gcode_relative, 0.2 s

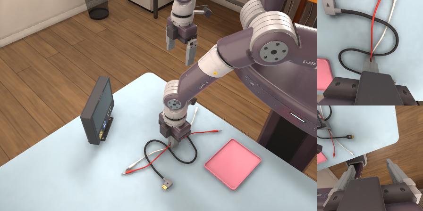R 249 -331 190, 0 0 -100, -1 -100 0, 94. L 408 -149 12, 0 0 -100, 6 -100 -1, 3. Base. Camera 741 242 762, -38 -55 -74, -81 58 -1

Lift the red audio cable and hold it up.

T1 G91 G1 X6.6 Y5.0 Z-7.3 A-1.7 B-1.4 C-7.6 S84.0
T2 G91 G1 X0.1 Y1.6 Z4.9 A-2.4 B0.5 C-0.3 S0.0
